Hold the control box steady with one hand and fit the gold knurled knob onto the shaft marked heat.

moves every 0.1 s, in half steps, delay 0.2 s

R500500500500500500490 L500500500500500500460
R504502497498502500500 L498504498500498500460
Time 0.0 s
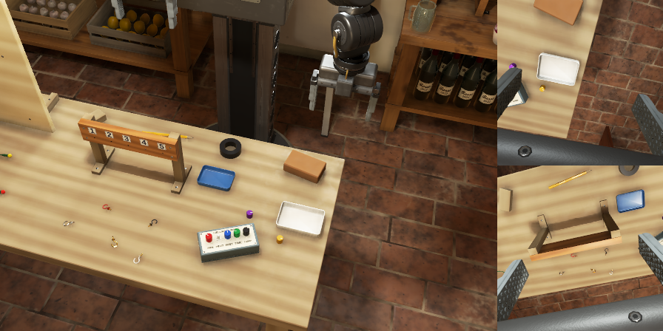C550 R445671492500600500596500473110e420594559 L550704457500600500596500473110e593630500

R509508492496508499500 L495510493500496500460e491498496
R519518484494516499500 L487522484502494500500e478494492
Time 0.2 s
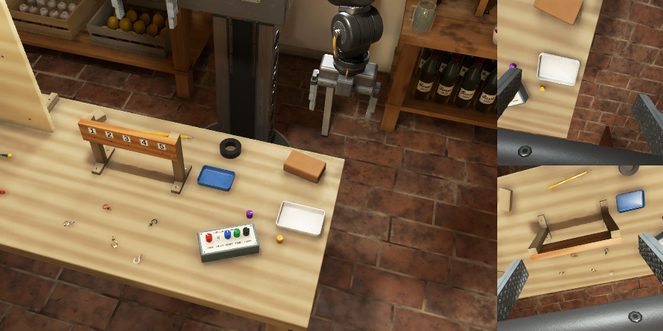C550 R445671492500600500596500473100e420594559 L550704457500600500596500473110e593630500

R530528476489526498500 L477536476502490502500e467494484
R539536468485534497500 L472546467502488502500
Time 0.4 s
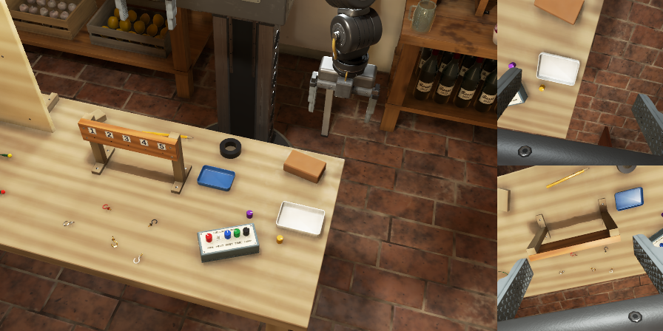C550 R446672491500600498595499470100e420594559 L549705457500600500597500475110e592630500

R542540464483538495500 L469552463502486502460
R544542463483538495500 L469554463504484499460
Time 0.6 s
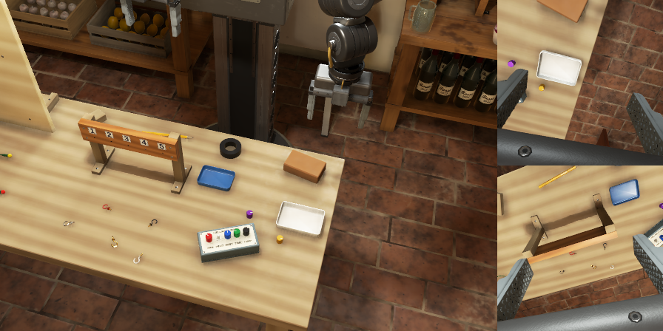C550 R449675489500600495592498462100e420595557 L547709454500600501598501478092e589629499

R544540463482538493500 L467554463504484499462
R543540466482540491500 L467554461502484502500
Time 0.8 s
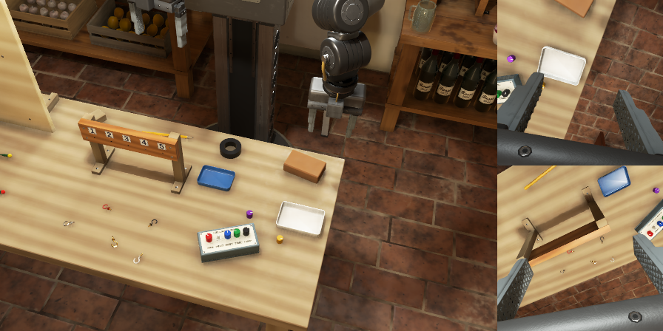C550 R454680484501599488585493448100e421598552 L543715450500600503599501484056e583633493

R541540466484540491500 L468554461502484502500
R539540467484538491500 L469554463502484502500
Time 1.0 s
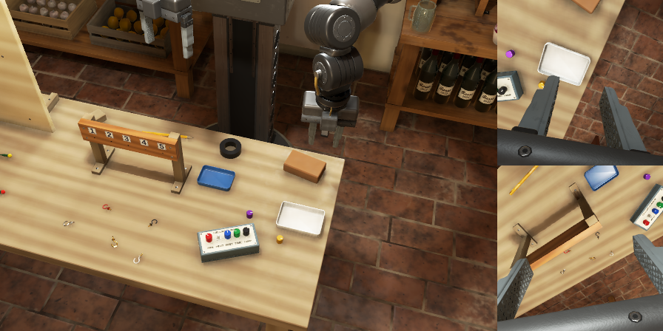C550 R458682481501599484579489440100e421599550 L541719447500600504599501488034e581634491

R541540466484538489500 L469554463504484499500
R539542467481536487500 L467554461502486500500
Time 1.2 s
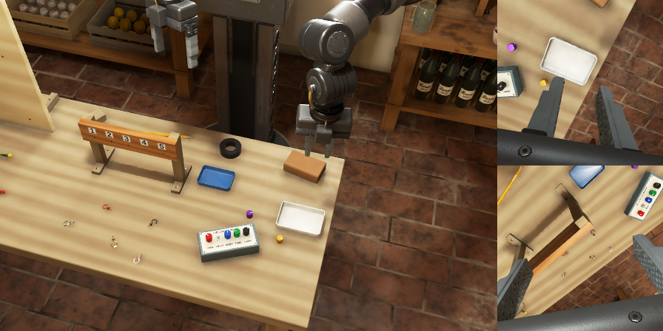C550 R461686478501598478570484431100e422602547 L538724443499600505600501493032e577638488

R537542467483536487500 L467554461502486500500
R533542468483536485500 L465554462502484500500
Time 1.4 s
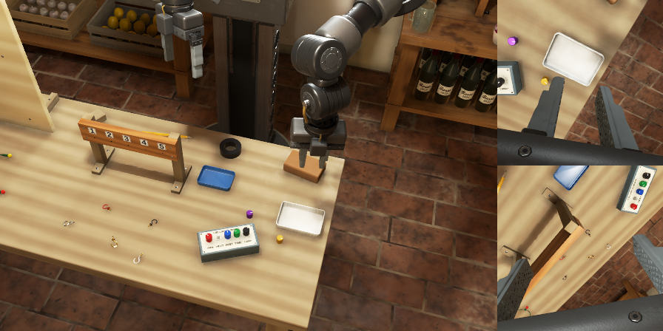C550 R465690475502596473561477424100e424604544 L535729440499600507600501499032e572642485

R533540468483536485500 L467554463504484499500
R533540468483536483500 L469554463504484499500
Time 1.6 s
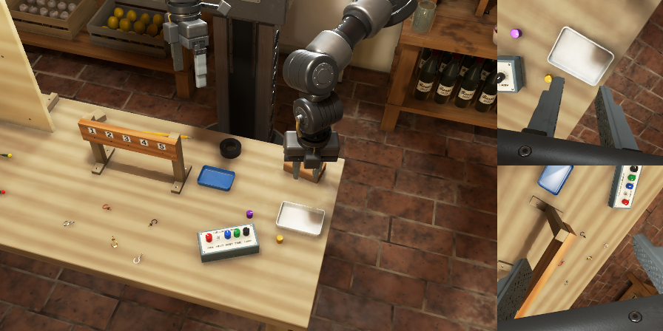C550 R468694472502595468550471418100e425607541 L532734436498600507600501503032e567646482

R533540468483536483500 L469556463502484500500
R531540468485536482500 L468554461502484500500
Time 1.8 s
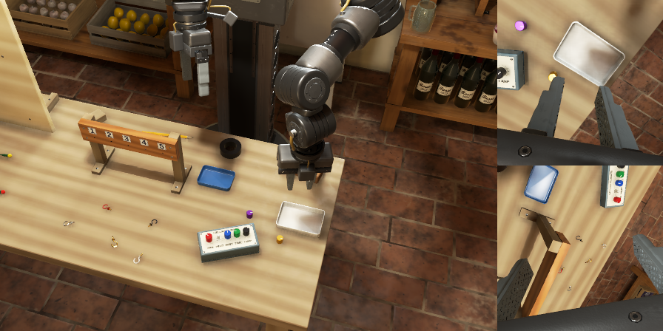C550 R471698469503592462538464415100e426610537 L528739432498600509600501509032e561651479

R529540470484536481500 L469554463502486500500
R529540470484534479500 L470554467504486499500
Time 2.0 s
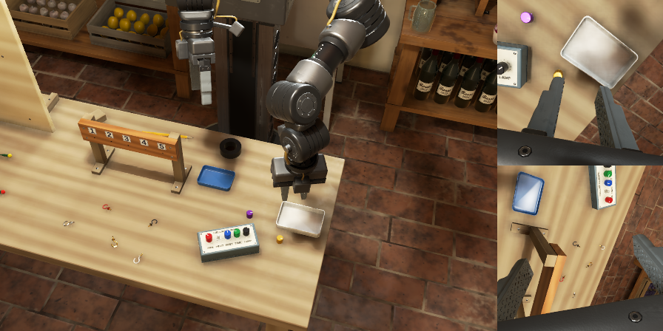C550 R475702465503590457526457413100e428613534 L526745429498599510599501514032e554656477

R525540471484534479500 L477554472502488500500
R525540471484532479500 L482550481
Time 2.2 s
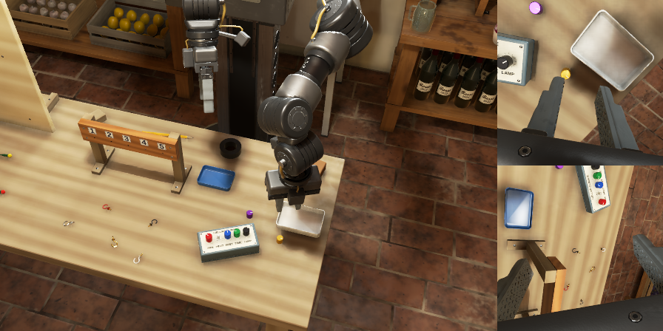C550 R478706462504588452512452413100e430617532 L523750425498599511598500519032e546662476

R526540473484532479500e508554464 L492546491
R526540473484532477500e499564460 L498536498
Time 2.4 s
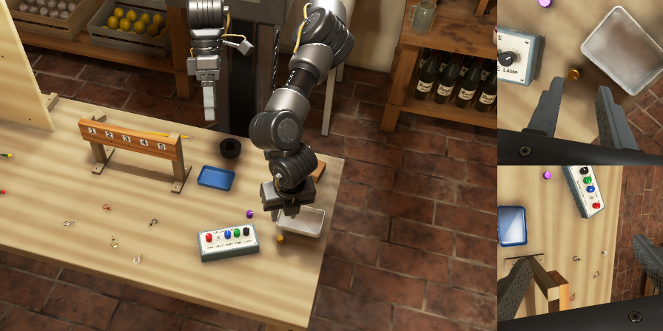C550 R480710460504585447499447415100e432620529 L520755423497599512597500523032e538669476

R524540473483532475500e496572458 L502526500
R519540472483530475500 L500514498
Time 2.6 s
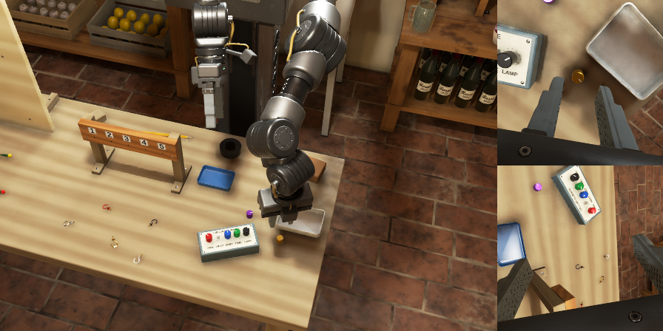C550 R483714456504581441483442420100e433628524 L520760422497599512597500523032e535675476

R519540472485530472500
R519540472485530472500e507564472
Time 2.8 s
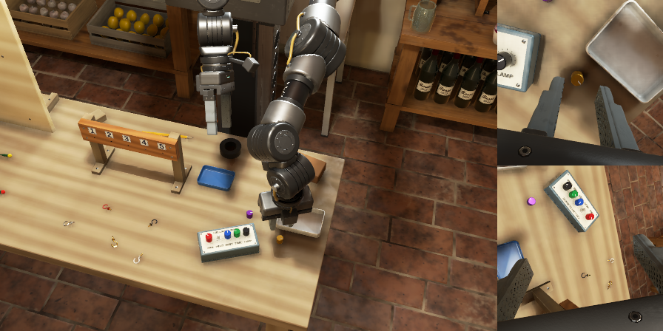C550 R485718454505578438473441424100e433632522 L520761422497599512597500523032e534676476

R520540474485528472500e501572471
R516540475485528472500e502568475
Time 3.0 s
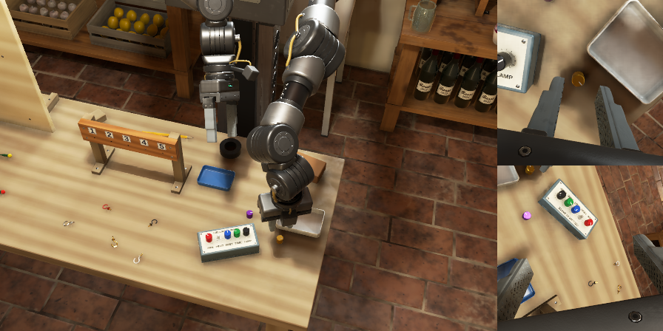C550 R486721451505574433460440430100e434637519 L520762422497599512597500523032e534677476

R514540475484526470500e502568477
R514538475484526468500e494574479
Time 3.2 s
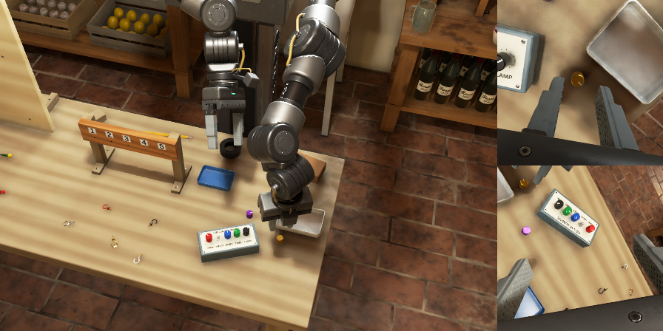C550 R488725449505571429449441437100e434644516 L520762422497599511597500523032e534677476

R514540477484524468500e492578481
R510540476484524468500
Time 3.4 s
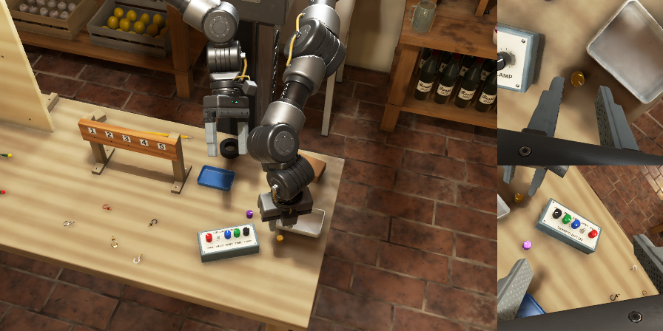C550 R489729446505567426438444445100e434650514 L520762422497599511597500523032e534676476

R510540476484524468500
R510540478484524466500e492582489
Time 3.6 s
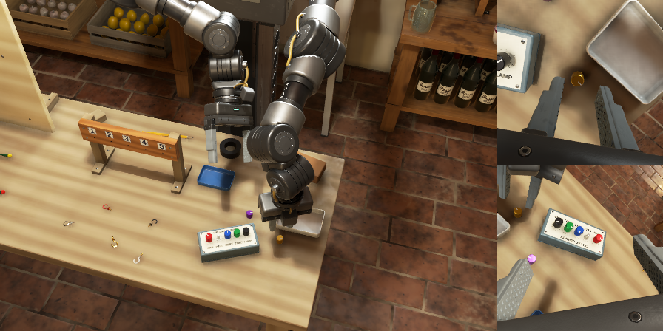C550 R491733444506562422428448454100e434658512 L520762422497599511597500523032e534677476

R510540478485522464500e484584491
R506540479485520464500
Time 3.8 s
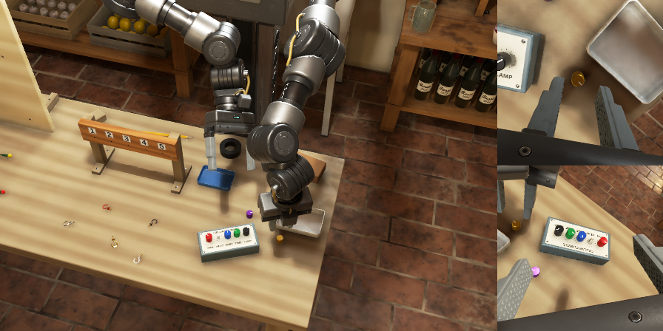C550 R492738441506556417418456464100e434668511 L520762422497599511597500523032e534677476

R504540477483518464500
R505540481483518464500e484572501
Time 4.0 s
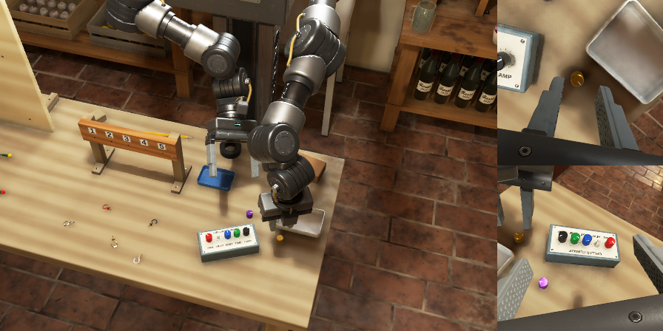C550 R493741440506553415412463470100e433672510 L520762422497599511597500523032e534677476

R505540481485518464500
R503538481485516464500
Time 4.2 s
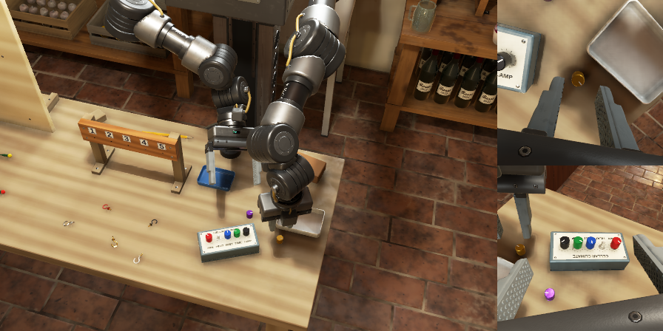C550 R493744437507547412407472478100e432678510 L520762422497599511597500523032e534677476

R501538482486514466500
R501532486488510470500
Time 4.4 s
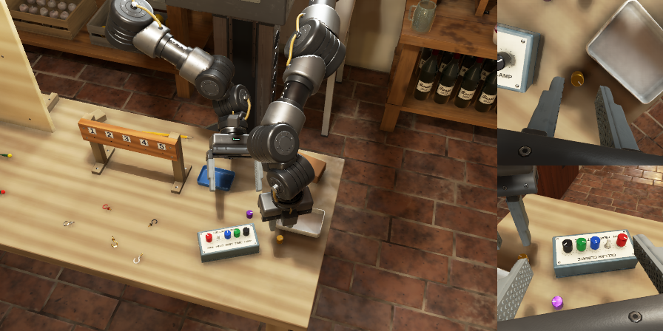C550 R493748435506543410403482485100e430685510 L520762422497599511597500523032e534676476

R500522490492506479500e501526504
R501510494494504487500e496520503
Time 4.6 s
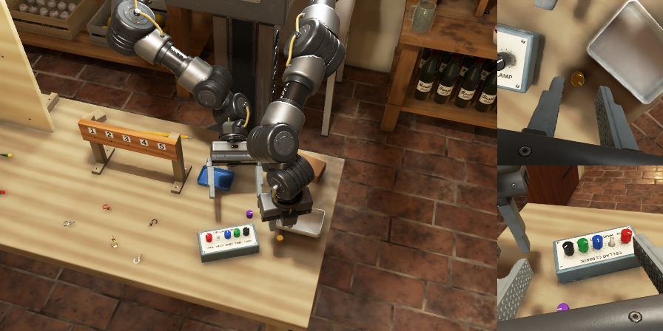C550 R493752434506538408401492490100e431689511 L520762422497599511597500523032e534677476

hold
hold
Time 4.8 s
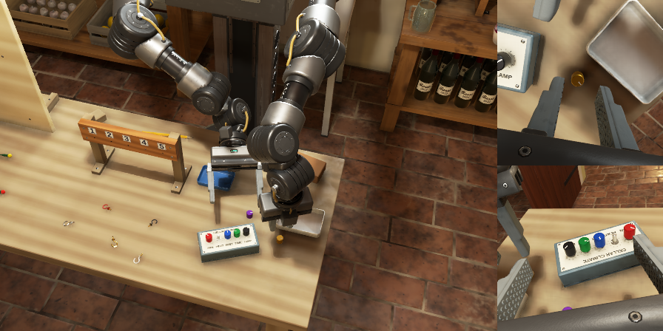C550 R493754433507535407400499492100e431692511 L520762422497599511597500523032e534677476

hold
hold
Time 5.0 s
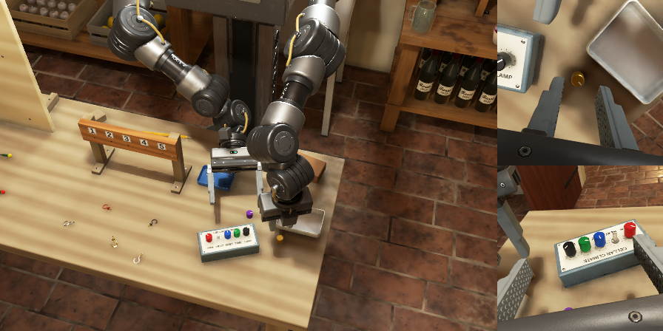C550 R493754432507534406400500493100e431694511 L520762422497599511597500523032e534677476

R502502498500500500460 L500504500500498500496
R505504493500500500460e505512503 L500510500
R509508484500500500460e507518505 L500518498
R514510477500500500460e518524507 L500524498500498500500
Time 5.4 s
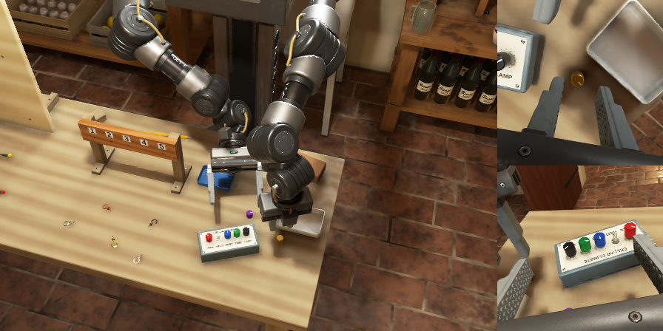C550 R493754432507534406400500493095e431694512 L520762422497599511597500524032e534677476

R518512474500500500460e524526508 L498532498500496500500
R517512472500500500460e526528509 L500534498500496500500
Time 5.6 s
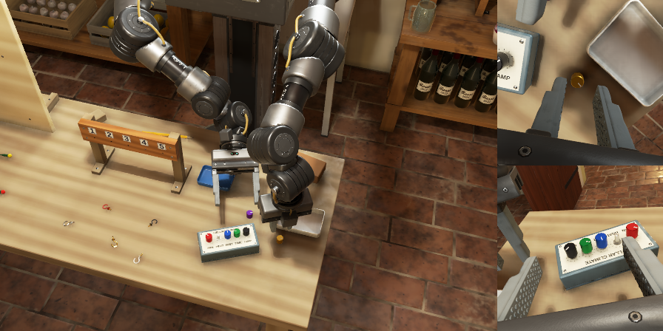C550 R494755431507534406400500493073e432695512 L520764422497599512597500524028e534678476

R516514475500500500460e525530512 L500534498500496500500
R512516477500500500461e525528512 L500528498
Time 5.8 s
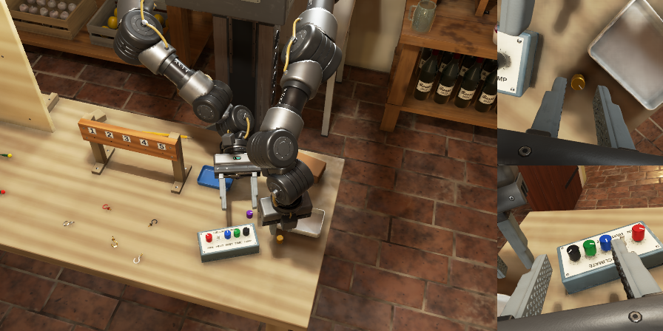C550 R496756428507534406400500493053e434698513 L520766422497599512597500525028e533681476

R508520486e520528511 L498526498
R505524493e516526509 L500520498
